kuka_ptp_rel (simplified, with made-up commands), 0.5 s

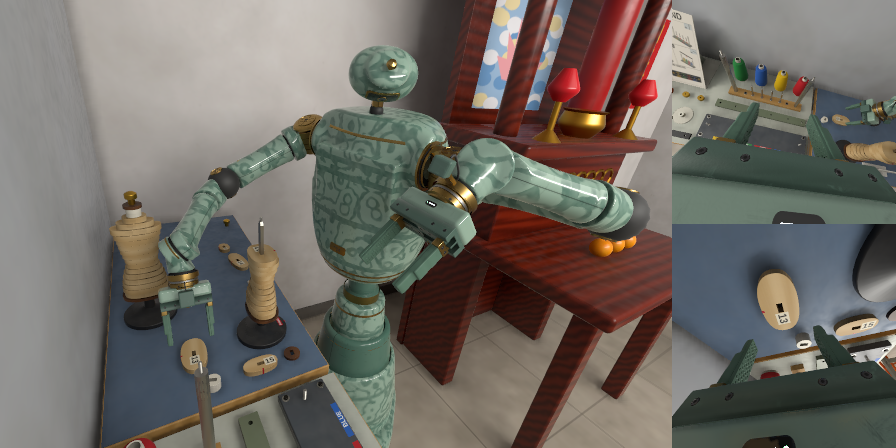R joints 65 22 -80 66 96 -67 167, 557 -80 879, 13 38 -92, -94 34 0, 79. L joints 84 91 -60 130 100 -70 48, 452 351 1238, 73 -21 -65, -26 -96 1, 67. Torso joints 404. Base. Camera 806 567 1485, -68 -60 -42, -69 72 8

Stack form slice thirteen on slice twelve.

R: PTP_REL {A1 -5.04, A2 -3.93, A3 0.89, A4 -9.52, A5 -2.25, A6 5.83, A7 -8.21}
